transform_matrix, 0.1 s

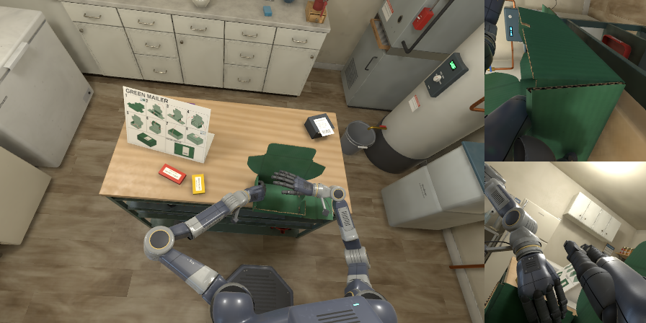R 521 6 995, 1 73 -69, 19 67 72, 30, tips 56 104 75, 27 143 97, 4 154 102, -17 145 97, -40 123 85. L 556 115 916, 71 -3 -70, 4 100 0, 4, tips 15 -39 122, 21 -58 124, 4 -58 124, -12 -59 121, -27 -60 109. Base. Camera 158 255 1972, 45 -6 -89, 5 -99 9
right matrix: -0.981 0.193 0.007 0.521 0.137 0.671 0.728 0.006 0.136 0.716 -0.685 0.995; gripper: 0.030; thumb: 0.056 0.104 0.075; index: 0.027 0.143 0.097; middle: 0.004 0.154 0.102; ring: -0.017 0.145 0.097; little: -0.040 0.123 0.085
left matrix: -0.704 0.045 0.709 0.556 0.029 0.999 -0.034 0.115 -0.710 -0.003 -0.704 0.916; gripper: 0.004; thumb: 0.015 -0.039 0.122; index: 0.021 -0.058 0.124; middle: 0.004 -0.058 0.124; ring: -0.012 -0.059 0.121; little: -0.027 -0.060 0.109
base: 0.000 0.000 0.000

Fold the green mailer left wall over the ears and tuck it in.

right index: 0.027 0.144 0.097; little: -0.040 0.122 0.085
left matrix: -0.704 0.051 0.708 0.557 0.035 0.999 -0.037 0.117 -0.709 -0.001 -0.705 0.916; gripper: 0.000; thumb: 0.019 -0.067 0.108; index: 0.020 -0.044 0.118; middle: 0.004 -0.049 0.120; ring: -0.012 -0.053 0.120; little: -0.027 -0.058 0.109
